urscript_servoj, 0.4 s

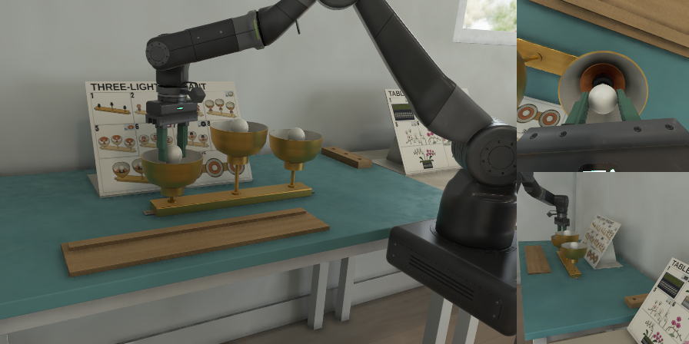R joints -55 54 52 0 74 32, 490 494 138, 0 0 -100, -38 92 0, 43. Torso joints 379. Base. Camera -500 825 416, 84 -47 -29, -47 -88 6
servoj([-0.9538, 0.9448, 0.9118, 0.0007, 1.2848, 0.5602])
rq_move(154)
set_torso([0.379])
set_base([0.000, 0.000, 0.0000])

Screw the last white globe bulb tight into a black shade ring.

servoj([-0.9533, 0.9479, 0.9059, 0.0018, 1.2882, 1.5282])
rq_move(160)
set_base([0.000, 0.000, 0.0002])
